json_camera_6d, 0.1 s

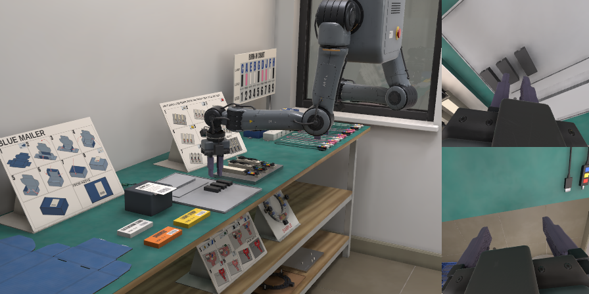R 440 -56 2515, -1 97 25, 49 -21 85, 94. L -21 93 2090, -1 97 25, -94 7 -32, 23. Base. Camera 1476, 1 -97 -25
{"right": {"position": [0.440, -0.056, 2.515], "rotation": [-0.874, -0.131, 0.469, 0.486, -0.211, 0.848], "gripper": 0.094}, "left": {"position": [-0.021, 0.093, 2.090], "rotation": [0.329, 0.241, -0.913, -0.944, 0.070, -0.322], "gripper": 0.023}, "base": [0.000, 0.000, 0.000]}

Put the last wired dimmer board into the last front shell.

{"right": {"position": [0.440, -0.057, 2.514], "rotation": [-0.873, -0.131, 0.469, 0.487, -0.211, 0.848], "gripper": 0.094}, "left": {"position": [-0.037, 0.099, 2.075], "rotation": [0.523, 0.216, -0.825, -0.852, 0.118, -0.510], "gripper": 0.023}, "base": [0.000, 0.000, 0.000]}
